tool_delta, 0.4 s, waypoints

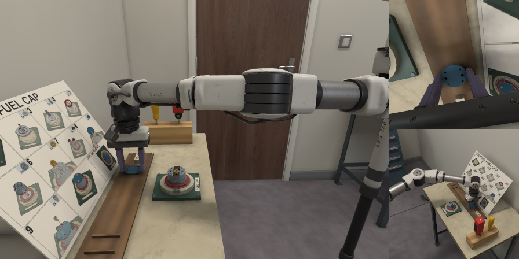R -186 358 605, 1 100 -1, -100 1 -2, 47. Camera 385, 0 37 93, 100 1 0

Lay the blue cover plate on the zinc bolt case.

R511490450500500500494
